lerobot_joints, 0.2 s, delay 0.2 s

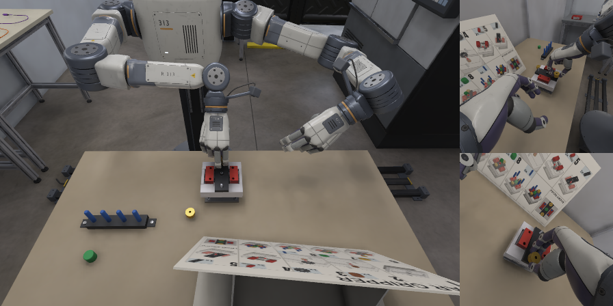R joints 90 -3 -93 86 53 -88 93, 537 144 93, 0 1 -100, 100 -3 0, 16, tips 13 31 124, 24 62 124, 6 63 125, -10 42 56, -22 41 51. L joints 71 64 -59 76 125 -85 -22, 530 334 167, -41 -41 -82, -71 71 0, 47, tips 15 -16 124, 23 -78 125, 6 -78 125, -10 -40 66, -21 -39 60. Torso joints 625. Camera 980 151 607, -67 2 -74, 2 100 1
{"right_j1.pos": 90.2, "right_j2.pos": -2.9, "right_j3.pos": -93.2, "right_j4.pos": 86.4, "right_j5.pos": 53.4, "right_j6.pos": -87.9, "right_j7.pos": 93.2, "right_grip.pos": 17, "right_thumb_x.pos": 12.9, "right_thumb_y.pos": 30.7, "right_thumb_z.pos": 123.8, "right_index_x.pos": 23.5, "right_index_y.pos": 61.6, "right_index_z.pos": 124.4, "right_middle_x.pos": 5.8, "right_middle_y.pos": 62.7, "right_middle_z.pos": 124.7, "right_ring_x.pos": -10.3, "right_ring_y.pos": 42.2, "right_ring_z.pos": 56.1, "right_little_x.pos": -21.8, "right_little_y.pos": 41.4, "right_little_z.pos": 51.2, "left_j1.pos": 71.0, "left_j2.pos": 63.8, "left_j3.pos": -59.2, "left_j4.pos": 75.6, "left_j5.pos": 125.1, "left_j6.pos": -85.3, "left_j7.pos": -21.6, "left_grip.pos": 49, "left_thumb_x.pos": 15.0, "left_thumb_y.pos": -15.6, "left_thumb_z.pos": 124.0, "left_index_x.pos": 23.5, "left_index_y.pos": -77.8, "left_index_z.pos": 125.2, "left_middle_x.pos": 6.4, "left_middle_y.pos": -77.6, "left_middle_z.pos": 125.0, "left_ring_x.pos": -9.9, "left_ring_y.pos": -40.0, "left_ring_z.pos": 65.8, "left_little_x.pos": -21.0, "left_little_y.pos": -38.8, "left_little_z.pos": 59.7, "t1.pos": 625.4}

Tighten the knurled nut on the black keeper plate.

{"right_j1.pos": 90.0, "right_j2.pos": -5.1, "right_j3.pos": -93.1, "right_j4.pos": 84.0, "right_j5.pos": 53.8, "right_j6.pos": -92.4, "right_j7.pos": 98.9, "right_grip.pos": 2, "right_thumb_x.pos": 20.0, "right_thumb_y.pos": 65.7, "right_thumb_z.pos": 107.8, "right_index_x.pos": 20.8, "right_index_y.pos": 45.4, "right_index_z.pos": 117.8, "right_middle_x.pos": 5.3, "right_middle_y.pos": 46.5, "right_middle_z.pos": 117.3, "right_ring_x.pos": -10.5, "right_ring_y.pos": 42.5, "right_ring_z.pos": 56.0, "right_little_x.pos": -21.0, "right_little_y.pos": 40.6, "right_little_z.pos": 51.7, "left_j1.pos": 70.9, "left_j2.pos": 63.8, "left_j3.pos": -59.2, "left_j4.pos": 75.6, "left_j5.pos": 125.0, "left_j6.pos": -85.2, "left_j7.pos": -21.6, "left_grip.pos": 49, "left_thumb_x.pos": 15.1, "left_thumb_y.pos": -15.7, "left_thumb_z.pos": 124.0, "left_index_x.pos": 23.2, "left_index_y.pos": -78.4, "left_index_z.pos": 125.5, "left_middle_x.pos": 6.4, "left_middle_y.pos": -77.6, "left_middle_z.pos": 125.1, "left_ring_x.pos": -10.0, "left_ring_y.pos": -40.3, "left_ring_z.pos": 64.9, "left_little_x.pos": -20.7, "left_little_y.pos": -38.7, "left_little_z.pos": 59.8, "t1.pos": 626.4}
